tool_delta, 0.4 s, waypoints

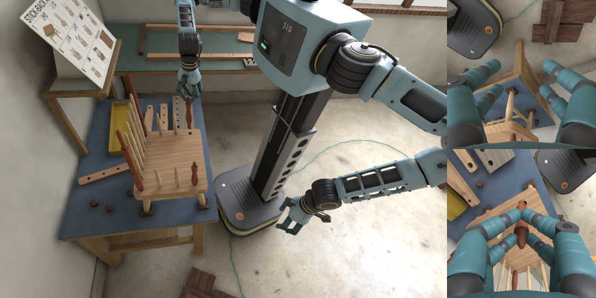R -87 586 748, 0 100 0, 94 0 -34, 0, tips 19 -7 130, 19 6 130, -19 12 131, -19 -13 131. L 280 731 299, -19 98 7, -33 0 -94, 50, tips 19 33 131, 19 -33 131, -19 -33 131, -19 33 131. Base. Camera 1595, 7 77 63, 100 -9 0

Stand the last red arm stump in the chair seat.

R490508518499500500500t500501499i500497499m500494499r500506499 L500500500500500500499t500500500i500500500m500500500r500500500 B500500500
